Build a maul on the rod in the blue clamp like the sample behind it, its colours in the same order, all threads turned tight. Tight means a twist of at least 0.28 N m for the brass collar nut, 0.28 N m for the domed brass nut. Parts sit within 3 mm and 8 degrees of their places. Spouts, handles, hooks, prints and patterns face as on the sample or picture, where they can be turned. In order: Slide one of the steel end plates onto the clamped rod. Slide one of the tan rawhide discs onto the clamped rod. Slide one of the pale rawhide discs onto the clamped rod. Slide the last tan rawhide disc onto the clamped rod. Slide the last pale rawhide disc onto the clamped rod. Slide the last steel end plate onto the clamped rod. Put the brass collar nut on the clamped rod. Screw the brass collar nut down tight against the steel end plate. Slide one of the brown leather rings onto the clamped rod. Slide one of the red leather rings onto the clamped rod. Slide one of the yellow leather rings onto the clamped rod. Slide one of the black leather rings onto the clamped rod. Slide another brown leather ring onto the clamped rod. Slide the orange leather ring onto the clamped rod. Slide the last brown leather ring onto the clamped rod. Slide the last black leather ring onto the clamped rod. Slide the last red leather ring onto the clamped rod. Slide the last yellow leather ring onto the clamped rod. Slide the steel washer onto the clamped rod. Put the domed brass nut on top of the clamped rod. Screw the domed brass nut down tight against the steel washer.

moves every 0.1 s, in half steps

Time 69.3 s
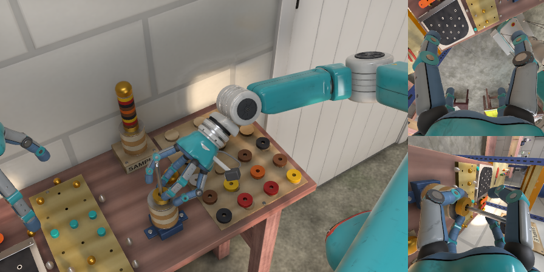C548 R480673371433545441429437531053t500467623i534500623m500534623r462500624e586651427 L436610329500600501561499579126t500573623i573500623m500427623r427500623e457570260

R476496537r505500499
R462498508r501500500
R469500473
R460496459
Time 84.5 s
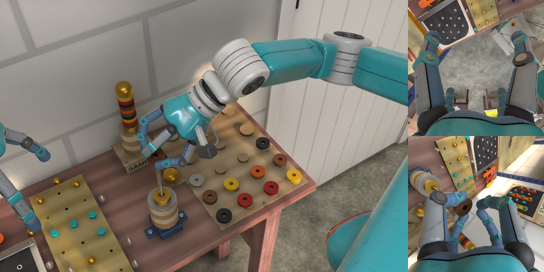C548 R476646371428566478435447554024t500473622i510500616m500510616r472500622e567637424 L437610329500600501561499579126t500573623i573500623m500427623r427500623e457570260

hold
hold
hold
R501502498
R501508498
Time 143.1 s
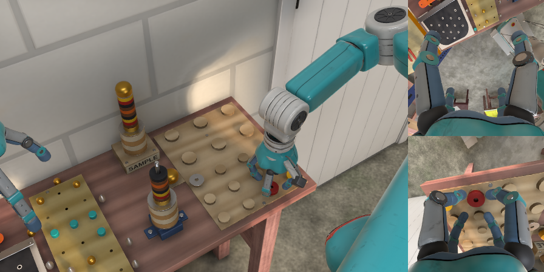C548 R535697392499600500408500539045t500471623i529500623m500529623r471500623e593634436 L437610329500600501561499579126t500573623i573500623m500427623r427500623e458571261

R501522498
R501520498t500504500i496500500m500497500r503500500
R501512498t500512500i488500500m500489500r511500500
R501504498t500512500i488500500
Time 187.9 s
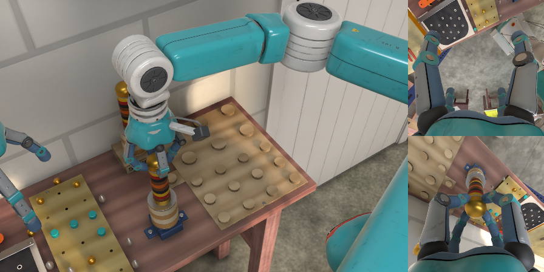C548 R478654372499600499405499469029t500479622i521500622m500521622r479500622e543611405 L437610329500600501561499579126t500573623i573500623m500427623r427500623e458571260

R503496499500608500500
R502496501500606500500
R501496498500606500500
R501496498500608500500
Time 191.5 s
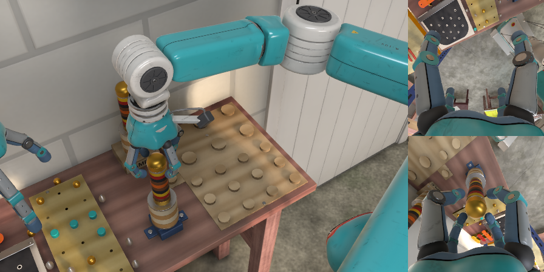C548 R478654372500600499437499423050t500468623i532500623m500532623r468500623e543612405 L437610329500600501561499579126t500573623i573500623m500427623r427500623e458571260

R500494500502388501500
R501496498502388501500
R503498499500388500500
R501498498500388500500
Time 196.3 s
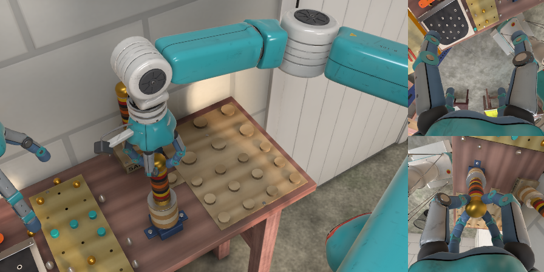C548 R478654372500600500516500599027t500480621i520500621m500521621r479500621e542613404 L437610329500600501561499579126t500573623i573500623m500427623r427500623e457571260

R502496501500596500500i461502466m502461467r537502472
R503496499500588500500i461502467m502461467r538502472
R503496499500556500500i461502467m502461467r537502473
Ri461502467m502461467r537502473
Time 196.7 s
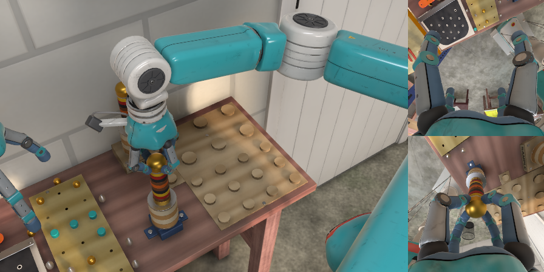C548 R478654372500600500566500575027t500480621i520500621m500521621r479500621e542614404 L437610329500600501561499579126t500573623i573500623m500427623r427500623e457571260

Ri461502467m502461467r537502473
Ri461502467m502461467r537502473
Rt500521486i467502477m502468477r530502481
Rt500508496i487501494m501487494r512501495
Rt500499500i501500500m500501500r499500500
Rt500498500i502500500m500502500r498500500
Rt500497500i502500500m500502500r497500500
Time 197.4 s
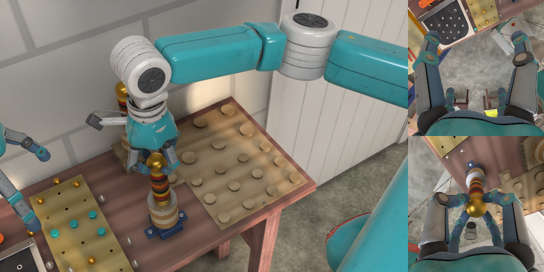C548 R478654372500600500568500573032t500477622i523500622m500523622r477500622e542614404 L437610329500600501561499579126t500573623i573500623m500427623r427500623e457571260

Rt500497500i503500500m500503500r497500500
Rt500494501i507500501m500506501r494500501
Rm500506501r494500501
Rt500496501
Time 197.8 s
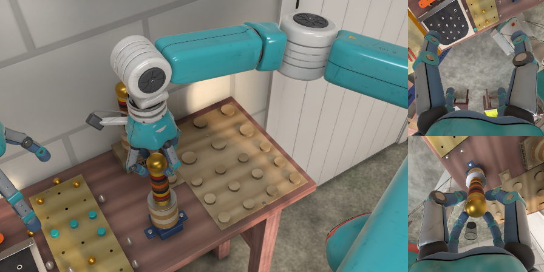C548 R478654372500600500569500573043t500471622i529500623m500528622r472500623e542614404 L437610329500600501561499579126t500573623i573500623m500427623r427500623e457571260

Rt500498501m500503501
R501496498500494500500
R501496498500456500500t500499500i501500500r499500500e502494501
R501498498500416500500t500499500
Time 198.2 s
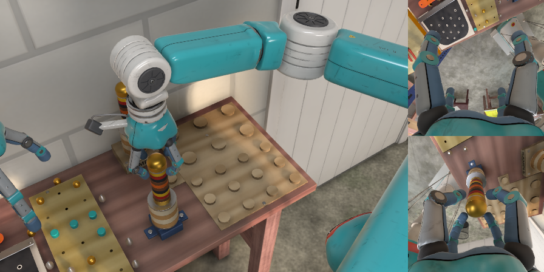C548 R478654372500600500551500586047t500470623i530500623m500530623r470500623e542614404 L437610329500600501561499579126t500573623i573500623m500427623r427500623e457571260

R502498501502398501500
R503498499500392500500
R503496499500392500500e501492503
R501496498500392500500
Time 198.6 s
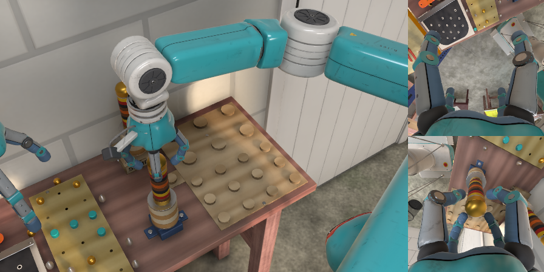C548 R478654372500600500476500597048t500469623i531500623m500530623r470500623e542613404 L437610329500600501561499579126t500573623i573500623m500427623r427500623e457571260

R501496498500392500500
R501496498500392500500
R501498498500392500500
R503498499500392500500e503494504
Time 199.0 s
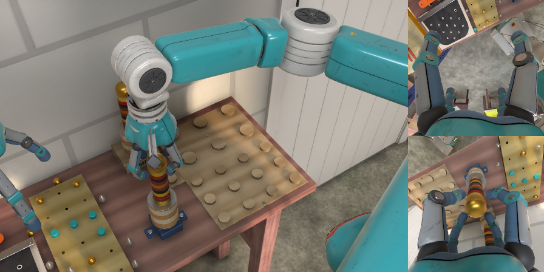C548 R478654372500600500419500559048t500469623i531500623m500530623r470500623e542612404 L437610329500600501561499579126t500573623i573500623m500427623r427500623e457571260

R503498499500392500500
R503496499500392500500
R501496498500392500500
R501496498500392500500
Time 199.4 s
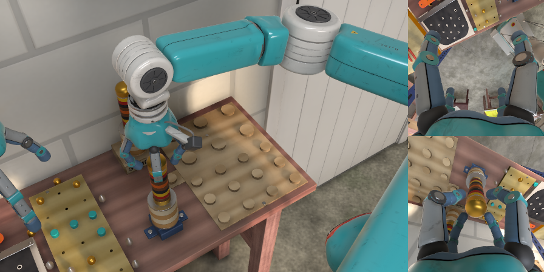C548 R478654372499600500404499473048t500469623i531500623m500530623r470500623e543612405 L437610329500600501561499579126t500573623i573500623m500427623r427500623e457571260

R501496498500392500500
R503498499500392500500e503492504
R503498499500392500500 Le500498500
R502496501500392500500
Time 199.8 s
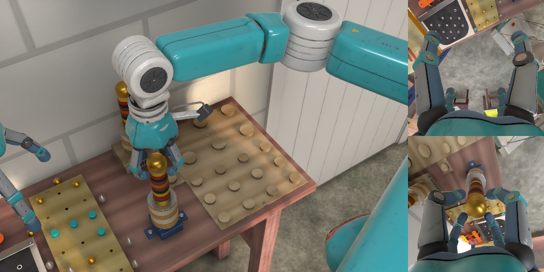C548 R478654372500600499443499418048t500469623i531500623m500530623r470500623e543610405 L437610329500600501561499579126t500573623i573500623m500427623r427500623e458571260

R501494498500392500500
R501500498500392500500
R501498498500392500500
R503496499500392500500
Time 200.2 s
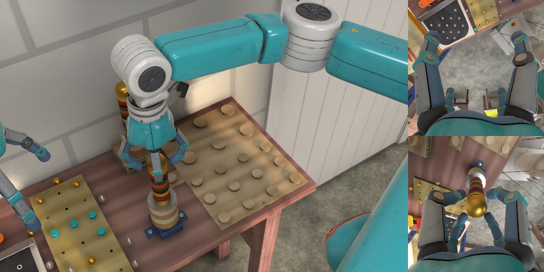C548 R478654372500600499528499404048t500469623i531500623m500530623r470500623e543610404 L437610329500600501561499579126t500573623i573500623m500427623r427500623e457571260

R503496499499392502500
R501496498499400502500
R501498498502438501500
R501498498502476501500
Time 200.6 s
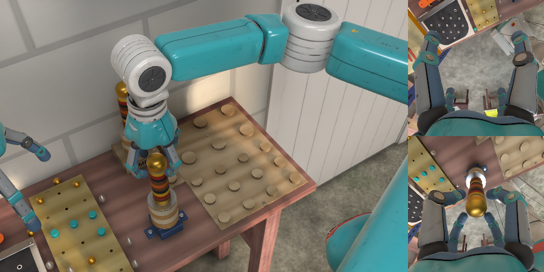C548 R478654372500600499576500435048t500469623i531500623m500530623r470500623e543611404 L437610329500600501561499579126t500573623i573500623m500427623r427500623e458571260

hold
Rt500504500i496500500m500496500r503500500
Rt500512500i489500500m500488500r511500500
Rt500512500i489500500m500488500r511500500
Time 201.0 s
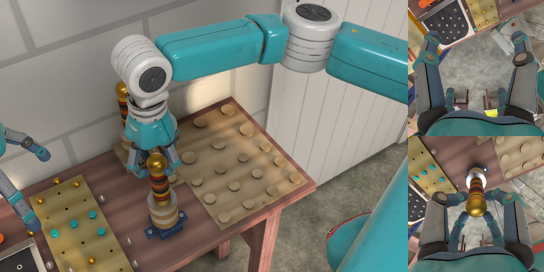C548 R478654372500600499576500436034t500477623i525500623m500524624r475500623e543611404 L437610329500600501561499579126t500573623i573500623m500427623r427500623e458571260

Rt500510500i489500500m500489500r512500500
Rt500508496i488500495m500486494r512500495
Rt500521487i471500481m500469480r528500482
R503498499500504500500t500531477i459500465m500458463r539500466
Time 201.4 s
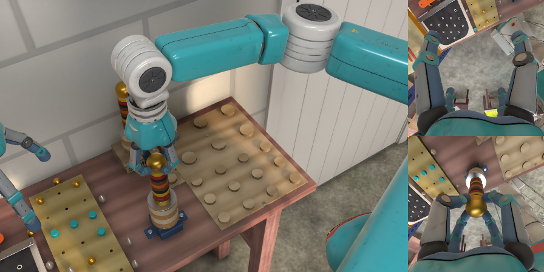C548 R478654372500600499576500435028t500479623i521500623m500521624r479500623e543611404 L437610329500600501561499579126t500573623i573500623m500427623r427500623e458571260

R503496499500522500500t500526483i465500474m500463472r534500475
R503494499500546500500t500522487i470500480m500468478r529500481
R503494499500572500500t500523485i468500478m500466476r531500479e498498499
R503494499500590500500t500526482i464500473m500463471r534500474
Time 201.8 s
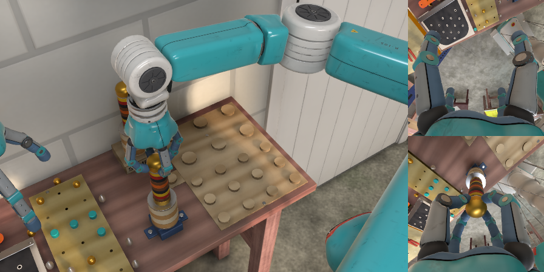C548 R478654372500600499545499411027t500480622i521500622m500521623r480500622e543611405 L437610329500600501561499579126t500573623i573500623m500427623r427500623e458570260

R503496499500596500500t500529480i462500469m500460467r538500470
R503494499500598500500t500530478i460500466m500459464r539500467e500498500
R501494498500598500500t500530479i460500467 Le500502500
R501494498500600500500e500496500
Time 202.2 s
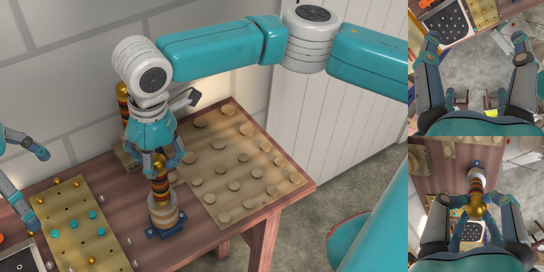C548 R478654372500600499477499403027t500480622i521500622m500521623r480500622e543611405 L437610329500600501561499579126t500573623i573500623m500427623r427500623e457570260

R501494498500600500500
R501494498500594500500
R501494498500562500500
hold
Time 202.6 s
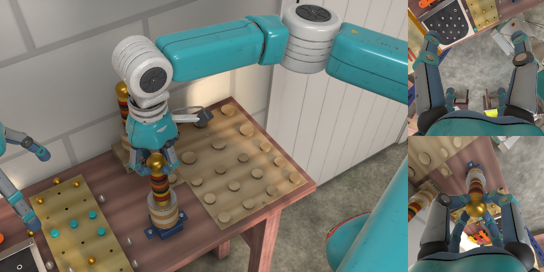C548 R478654372500600499432499427027t500480622i521500622m500521623r480500622e543611405 L437610329500600501561499579126t500573623i573500623m500427623r427500623e458571260

hold
hold
R501494498501510503500
R501494498502512501500t500524485i467500477m500466475r532500478
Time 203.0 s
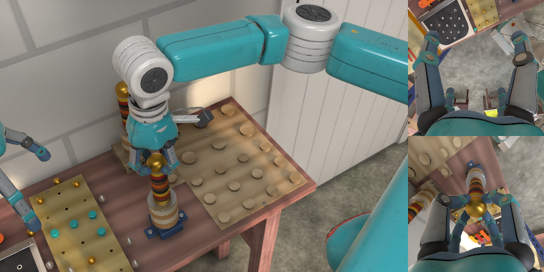C548 R478654372499600499431499427027t500480622i521500622m500521623r480500622e543611405 L437610329500600501561499579126t500573623i573500623m500427623r427500623e457571260

R501494498500512500500t500509496i487500494m500486494r512500494
Rt500499500i501500500m500501500r499500500
Rt500498500i502500500m500502500r498500500
Rt500497500i502500500m500503500r498500500
